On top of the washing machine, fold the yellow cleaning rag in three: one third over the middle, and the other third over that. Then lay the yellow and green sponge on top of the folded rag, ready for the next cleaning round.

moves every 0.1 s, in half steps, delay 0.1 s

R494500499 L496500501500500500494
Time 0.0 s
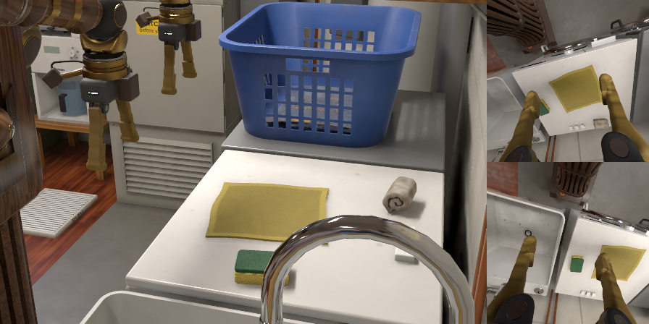C525 R450602482500600500529500596100e410527420 L469600563500600499529501596100e410501535

R497498502 L499508496500504500500
L503522483500510500482
L510546464500520500500
L516566448500530500484
L520582436499538498500
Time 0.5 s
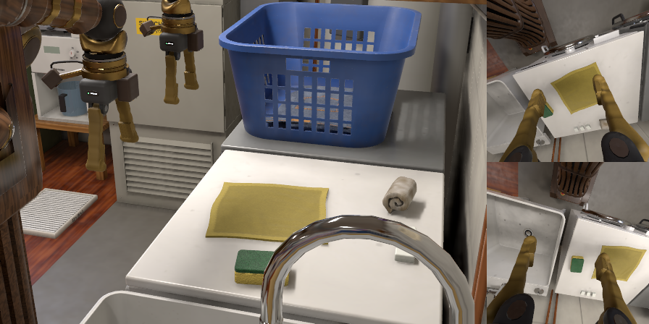C525 R450602482500600500529500596100e410527420 L471607558499600500539500592072e414503535

L521590431499540498483
L523594430499542498500e588562477
L522596428499542498487e589570472
L523596430499540498500
L521596431499538498492
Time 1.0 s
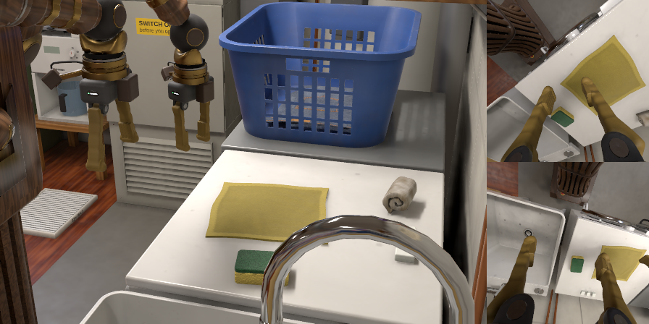C525 R450602482500600500529500596100e410527420 L477626544499600500564501577045e425510533

L519596439499534498500
L515594444499528498500
L514592452499518498500
L511592462499510498500
L507584471
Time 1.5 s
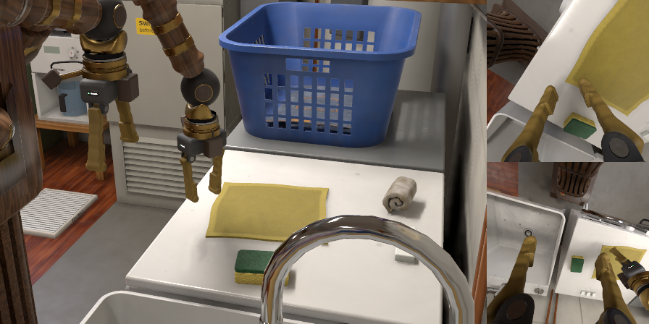C525 R450602482500600500529500596100e410527420 L481648531499600500579501562038e439524529

L506570479499502498500
L503546486
L498522494
L497506499
hold
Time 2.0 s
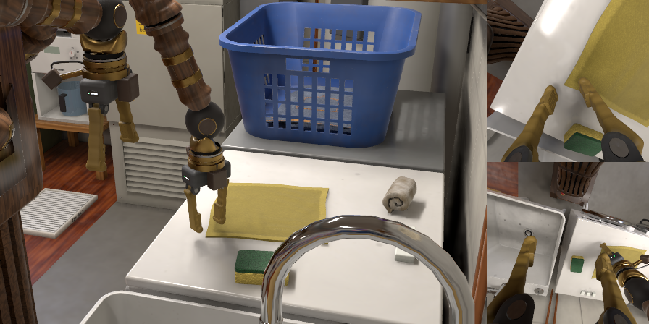C525 R450602482500600500529500596100e410527420 L483660527500600500580500560038e447535527

hold
hold
hold
hold
L495496503
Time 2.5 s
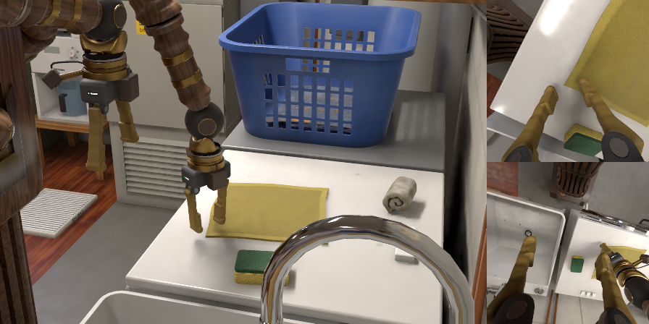C525 R450602482500600500529500596100e410527420 L483660527500600500580500560038e447535527

hold
hold
hold
hold
L498504501
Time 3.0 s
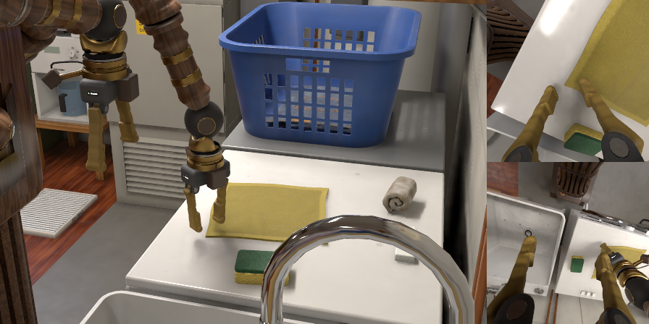C525 R450602482500600500529500596100e410527420 L483660527500600500580500560038e447535527

L497508499
L499512498
L499512498
L500512500
L498512501
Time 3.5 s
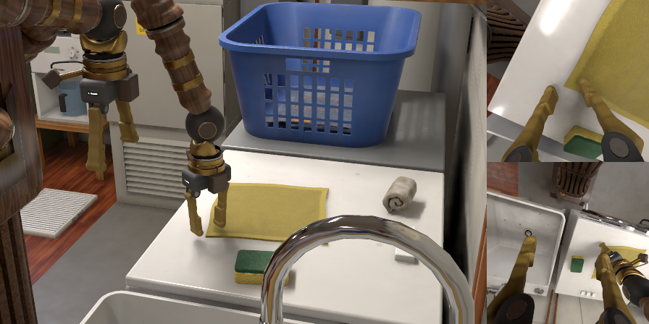C525 R450602482500600500529500596100e410527420 L483662526500600500580500560038e447537527

L497512502
L497512502
L497512502
L497514502
L497514502
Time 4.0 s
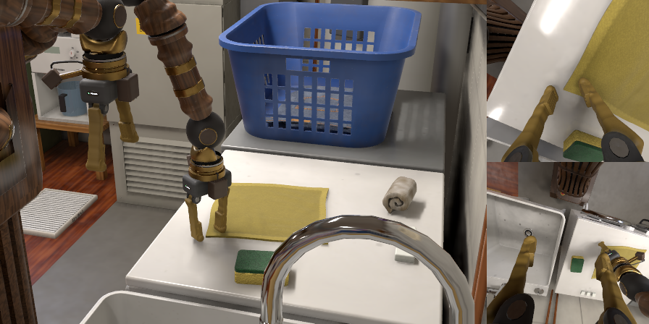C525 R450602482500600500529500596100e410527420 L483665526500600500580500560038e449539527

R497500499 L496498501
hold
L497498502
R496498501
hold
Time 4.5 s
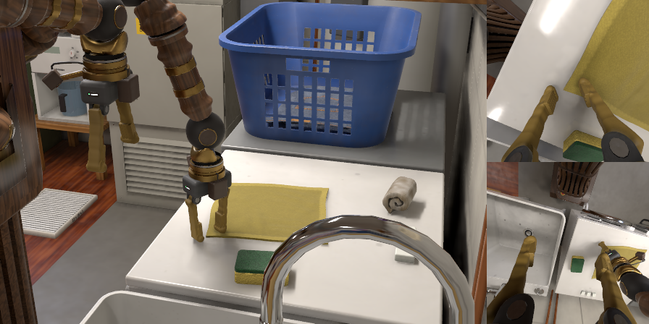C525 R450602481500600500529500596100e410527419 L483665526500600500580500560038e449539527

hold
L501504504
L506506508500500500487
L508508512
L511508512500500500476
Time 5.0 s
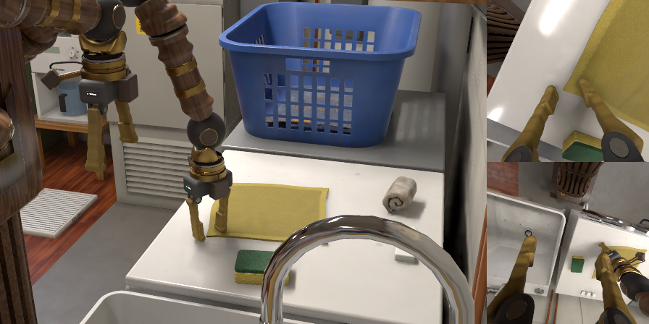C525 R449602481500600500529500596100e410527419 L484665527500600500580500560030e449540527

L507506510
L506504508500500500493
L506504508500500500495
L504502507
L502502506
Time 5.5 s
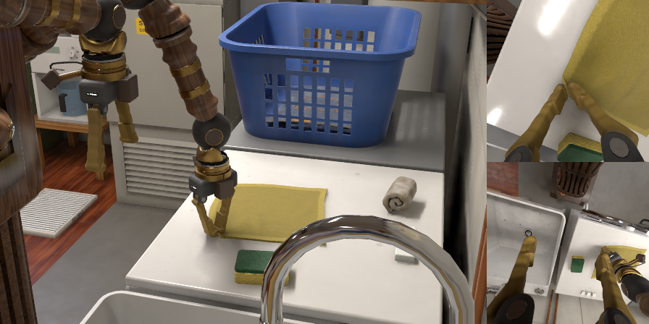C525 R449602481500600500529500596100e410527419 L486666528500600500580500560004e450541528

hold
hold
hold
L508486512
L518468519499496498500
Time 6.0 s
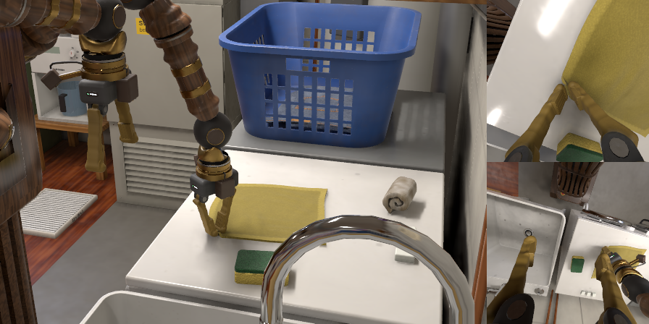C525 R449602481500600500529500596100e410527419 L487665529500600500580500560004e450541529

L538452535499490498500
L547446545499482498500
L548454557500472500500
L541466562500464500500
L525478563500460500500
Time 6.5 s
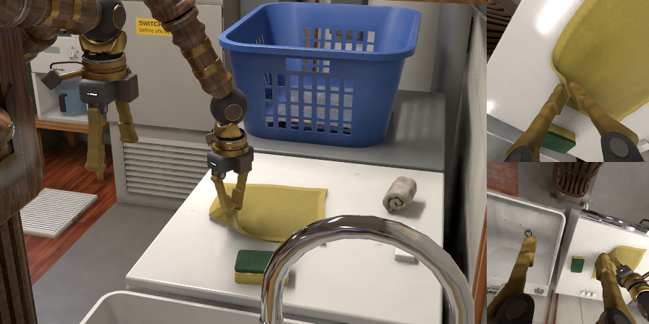C525 R450602481500600500529500596100e410527419 L497656539500600500570500572004e450536534

L508484559500458500500
L493488555500458500500
L484492552500458500500e513522501
L477496544500458500500
L471500539502458499500
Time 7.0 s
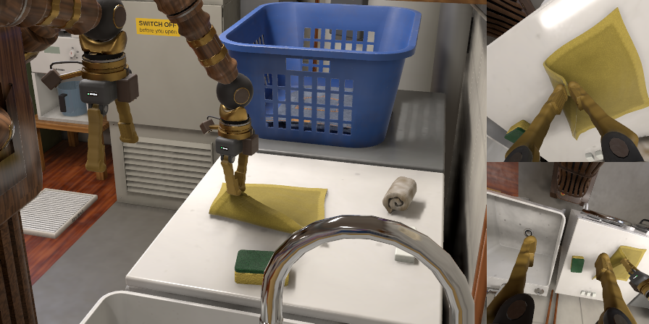C525 R450602481500600500529500596100e410527419 L497654550500600500546500589004e451535538

L463506532502458499500
L462512526502458499500
L467522512500460500500
L477530498500462500500
L485534488500468500500
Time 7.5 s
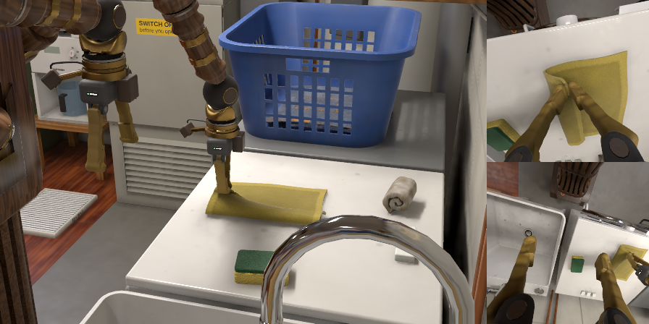C525 R450602481500600500529500596100e410527419 L489657555500600500513500599004e452535540

L490530485499474498500
L492520488
hold
hold
hold
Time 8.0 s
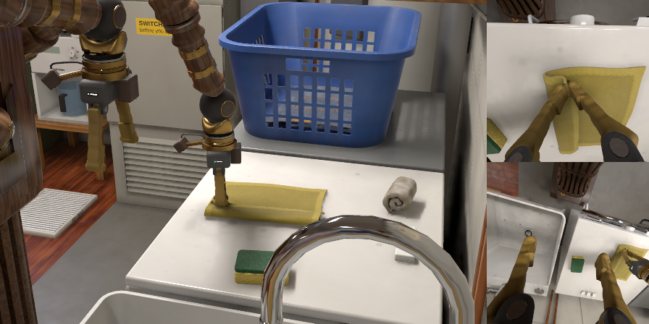C525 R450602481500600500529500596100e410527419 L489662552501600500501500600004e453538538

hold
L501488509500506500500
L504476517500512500500
L506464530500518500500
L504462538500520500500
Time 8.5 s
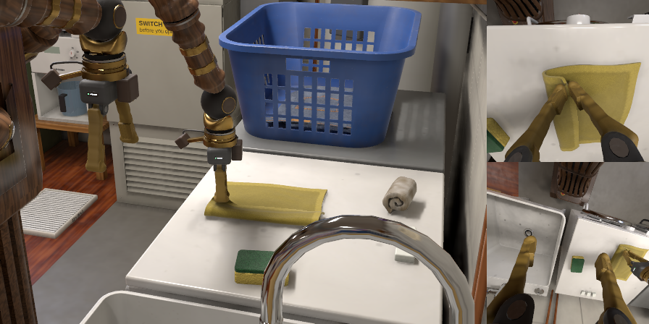C525 R450602481500600500529500596100e410527419 L490658554500600500508500600004e452536540

L497482536500512500500
L489508524500500500500
L488528503500490500500
L489534488500486500500
L494524487
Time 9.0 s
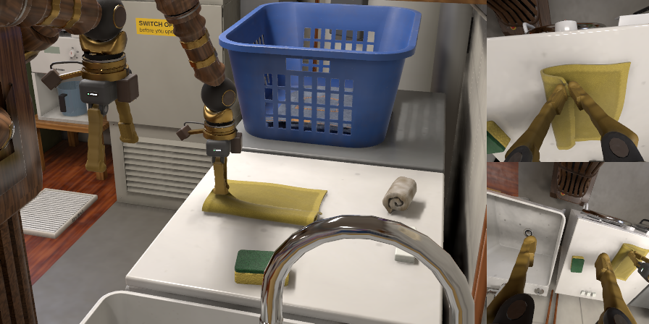C525 R450602481500600500529500596100e410527419 L489660558500600500508500600004e453537543

hold
hold
hold
L496496505499500498521
L496494508497498499533
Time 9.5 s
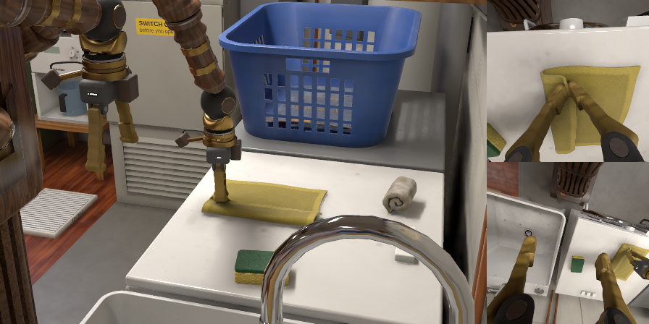C525 R450602481500600500529500596100e410527419 L489661557500600500507500600004e454538543

L496486512
L498478516500498500500e502514477
L503464522500492500500e498510475
L507458529500484500500
L508466540500472500500
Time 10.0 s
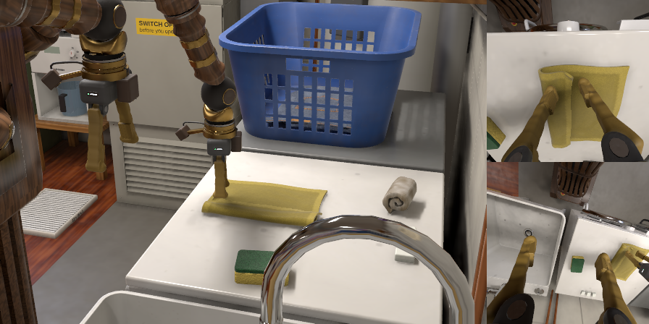C525 R450602481500600500529500596100e410527419 L489657560500600499504501600037e453535543

L504480550500464500500
L502496557500458500500
L500504558500456500500
L498506559502456499500
L497508560502456499500
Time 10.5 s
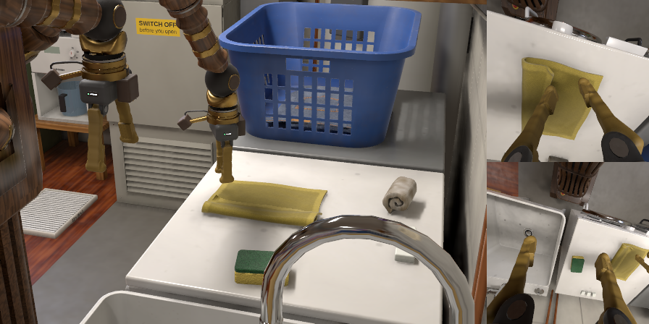C525 R450602481500600500529500596100e410527419 L490654572500600499471500596037e453535547

L498514562502458499500
L499522560500462500500
L499532553499474498500
L498538540
L497528524
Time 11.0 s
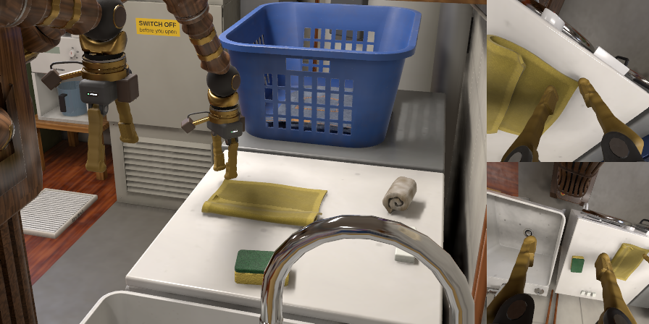C525 R450602481500600500529500596100e410527419 L491660584500600499449501586037e457541555

L496512512502498499500
hold
hold
L496498501
hold
hold
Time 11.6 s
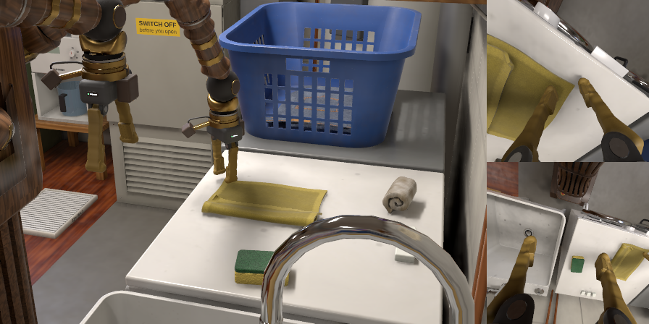C525 R450602481500600500529500596100e410527419 L491662585500600500448500585037e458543556

L497500502
L499504506500502500500
L500510507
L500512507
L499512506
L498510504
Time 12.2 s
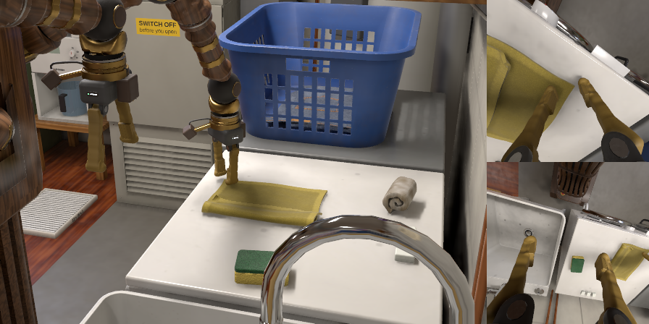C525 R450602481500600500529500596100e410527419 L491664585500600500449500586037e458544557

L498510504e514540481
L496512505e513540479
R497500499 L494498499500500500500e508528480
L496498501
hold
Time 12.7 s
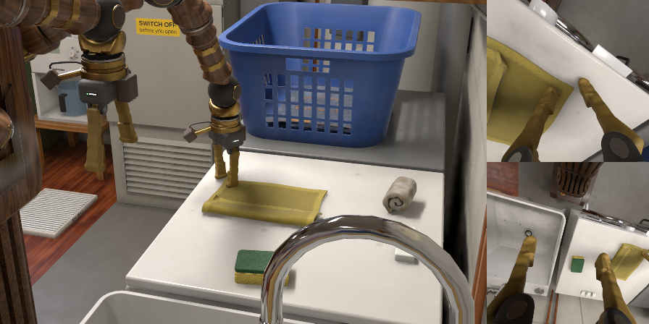C525 R449602481500600500529500596100e410528419 L491665585500600500449500586037e459545557

R496498501
hold
hold
L496500505
L498504501
L501506497501500497488
